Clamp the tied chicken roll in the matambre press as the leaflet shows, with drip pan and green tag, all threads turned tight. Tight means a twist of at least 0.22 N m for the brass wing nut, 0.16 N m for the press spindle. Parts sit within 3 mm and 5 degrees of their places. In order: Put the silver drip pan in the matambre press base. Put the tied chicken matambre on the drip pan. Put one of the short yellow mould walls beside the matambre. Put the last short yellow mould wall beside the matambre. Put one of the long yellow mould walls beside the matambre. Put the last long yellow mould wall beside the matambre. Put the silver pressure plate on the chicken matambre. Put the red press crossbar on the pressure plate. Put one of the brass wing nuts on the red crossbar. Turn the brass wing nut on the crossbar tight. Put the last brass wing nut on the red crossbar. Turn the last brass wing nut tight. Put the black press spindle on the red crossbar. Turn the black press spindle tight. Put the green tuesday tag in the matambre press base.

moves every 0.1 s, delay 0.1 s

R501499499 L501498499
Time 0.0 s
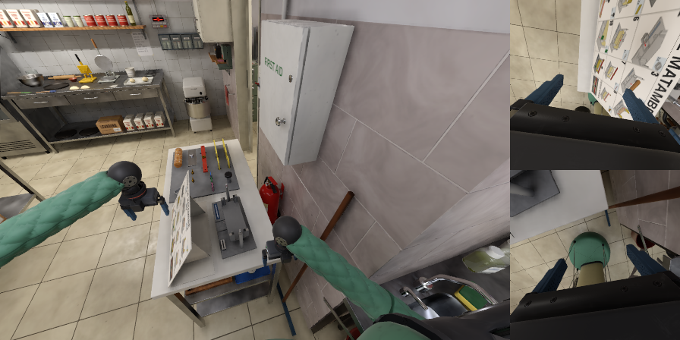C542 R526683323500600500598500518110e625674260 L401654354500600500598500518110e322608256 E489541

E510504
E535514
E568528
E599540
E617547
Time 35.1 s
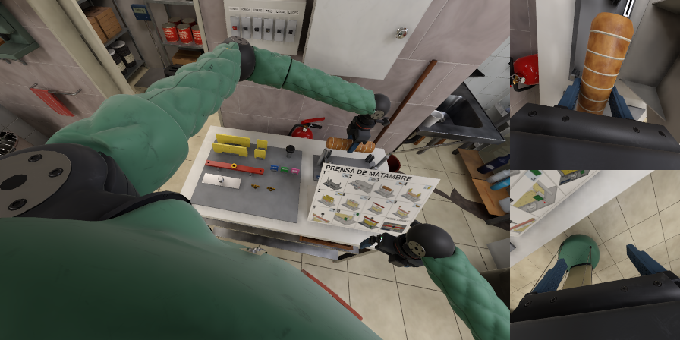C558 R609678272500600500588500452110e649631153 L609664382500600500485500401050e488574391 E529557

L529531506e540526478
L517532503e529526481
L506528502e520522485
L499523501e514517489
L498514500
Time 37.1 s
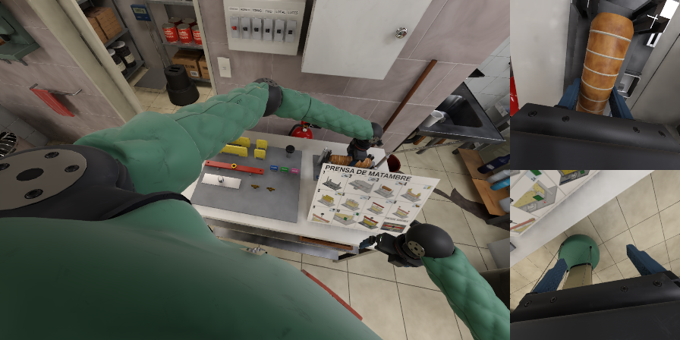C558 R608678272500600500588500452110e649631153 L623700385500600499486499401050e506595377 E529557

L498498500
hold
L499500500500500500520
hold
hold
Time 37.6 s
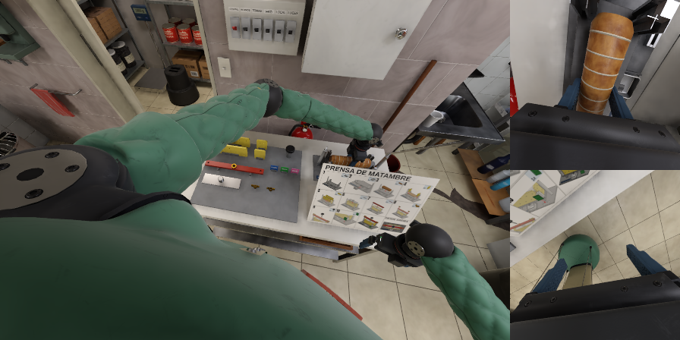C558 R609678272500600500588500452110e649631154 L623701386500600500486500401060e507595377 E529557

hold
L498496499
L498488499
L498479500
L499474500
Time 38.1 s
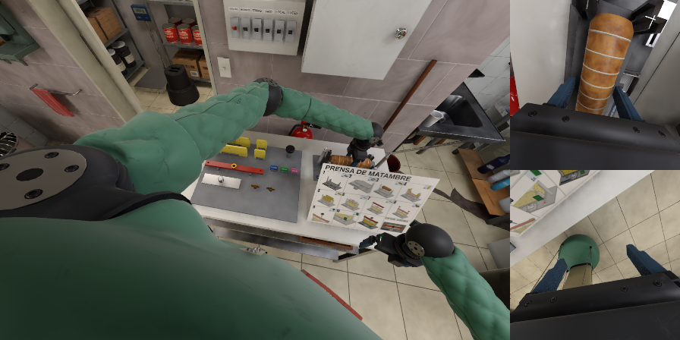C558 R608678272500600500588500452110e649631153 L623698385500600500486500401070e506595377 E529557

L497474499
L487478500e493489507
L475482503
L462488506500501500500
L453492507
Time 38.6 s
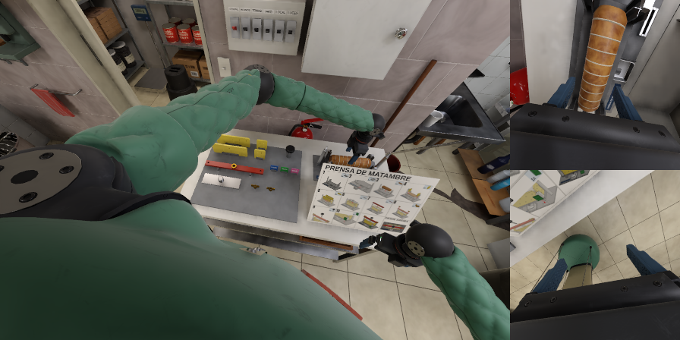C558 R608678272500600500588500452110e649631154 L617688386500600500486500401070e499588383 E529557

L448494508e459495515
L446494507e458494514
L445495507500501500500e456493513
L445497507e456497510
L444497508e455497508
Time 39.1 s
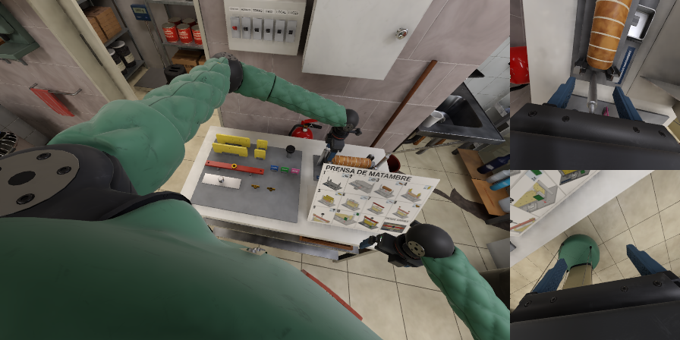C558 R609678272500600500588500452110e650631153 L590686390500600500485500401070e475583392 E529557

L445497507499501500500e456496506
L445498508e456495505
L445498508e456495503
L443498508500501501500e454495501
L444498507e455495499
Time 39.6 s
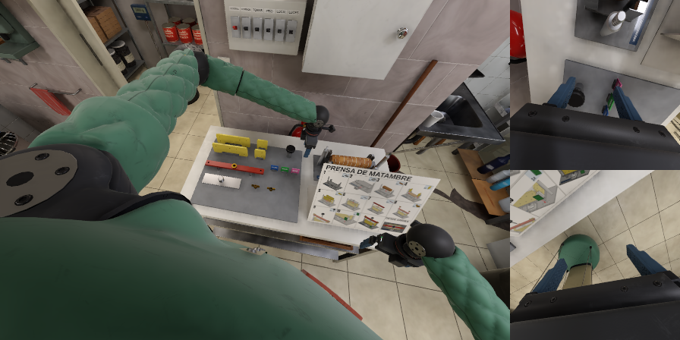C558 R609677272500600500588500452110e650631153 L563685395500600500484500401070e449579396 E529557

L444499507e455496497
L444500508500501500500e454496495
L444500508e455493494
L445501507e456495492
L447501507e459495491
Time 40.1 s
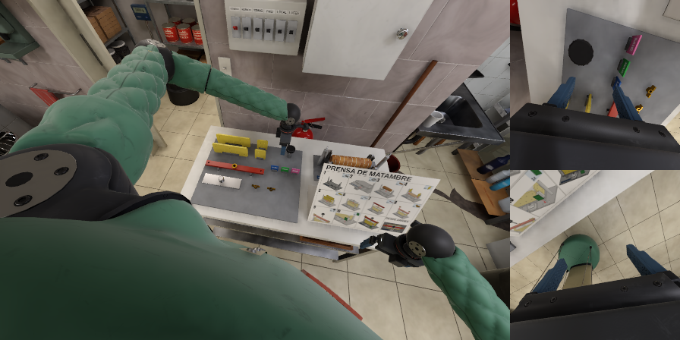C558 R610678272500600500588500452110e650631153 L534685399500600500482500402070e423575394 E529557

L450503507500501500500e463497490
L455503507e467497490
L463504504e476498492
L473505503
L480506503
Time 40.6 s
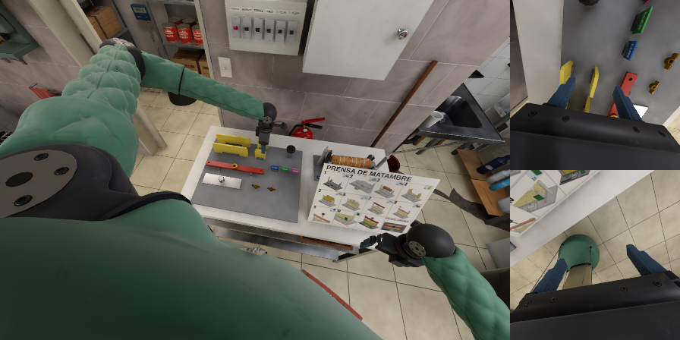C558 R610678272500600500588500452110e651631153 L512687403500600500481500402070e403572389 E529557

L489503501
hold
hold
hold
L500509498500501500460
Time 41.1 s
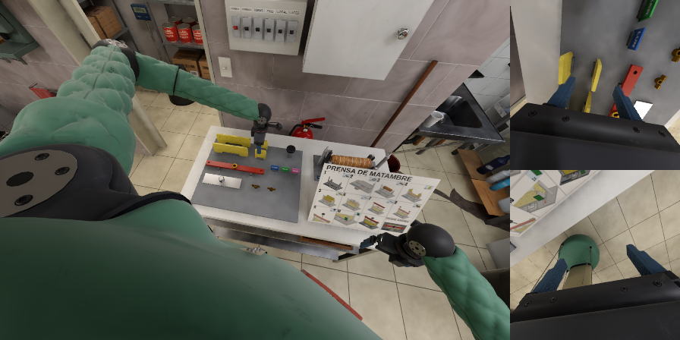C558 R610677272500600500588500452110e651631153 L508689403500600500481500402070e398572387 E529557

L501519497500501500460
L500522497500501500460
L500518499500500500460
L499510499
hold
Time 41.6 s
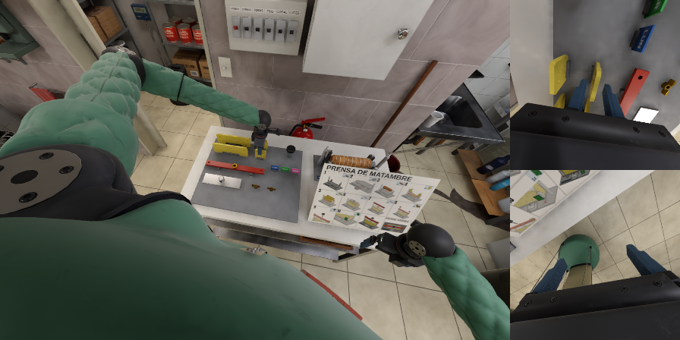C558 R610677272500600500588500452110e651631153 L509698403500600500480500402030e401577387 E529557

hold
L500499499
hold
hold
hold
hold
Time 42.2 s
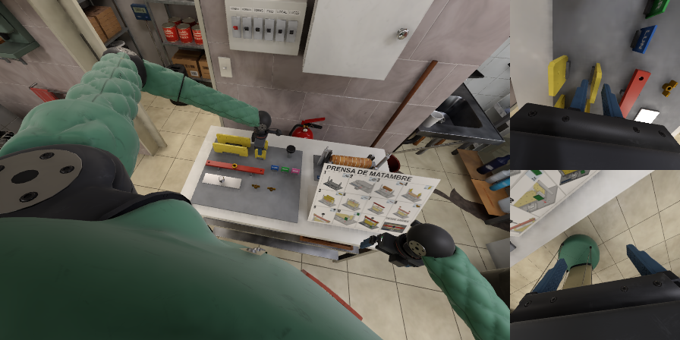C558 R610677272500600500588500452110e651631153 L509698403500600500480500402026e401577387 E529557

hold
L498498499
hold
L499499499
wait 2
L499499499500500500474
hold
